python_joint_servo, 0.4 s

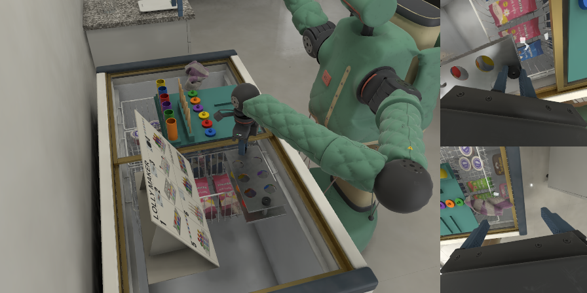R joints -11 117 24 104 119 -94 23, 632 -555 273, 0 0 -100, 0 -100 0, 110. L joints 111 52 -103 127 -77 86 -144, 598 178 64, 0 0 -100, -60 -80 0, 24. Torso joints 474. Base. Camera 967 1026 906, -24 -70 -67, -95 32 0
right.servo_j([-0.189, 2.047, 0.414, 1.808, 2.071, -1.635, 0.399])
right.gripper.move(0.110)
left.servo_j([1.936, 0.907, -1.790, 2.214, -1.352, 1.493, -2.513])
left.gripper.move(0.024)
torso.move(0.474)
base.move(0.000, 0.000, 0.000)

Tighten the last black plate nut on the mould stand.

left.servo_j([1.908, 0.911, -1.760, 2.214, -1.362, 1.510, -2.820])
left.gripper.move(0.000)
